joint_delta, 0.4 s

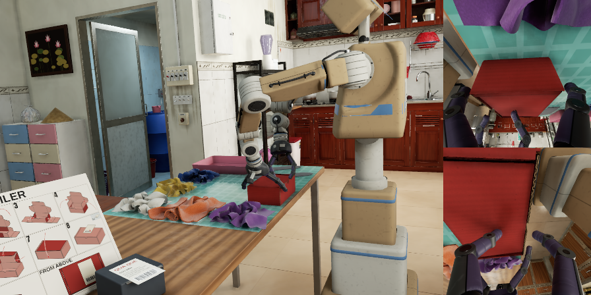R joints 90 4 -122 87 -38 10 -2, 343 -6 894, -11 35 -93, -99 1 13, 53, tips 0 -35 146, 0 35 147. L joints 82 24 -125 86 -24 10 -26, 389 88 862, -1 -53 -85, 100 -2 0, 126, tips 0 88 138, 0 -87 138. Torso joints 590. Base. Camera -151 1516 1287, 44 -88 -16, -90 -44 -7

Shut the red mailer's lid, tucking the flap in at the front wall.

R503501503496495515500504t500496501i500500500 L510509502512494502502500t500501499i500500500 B500500500
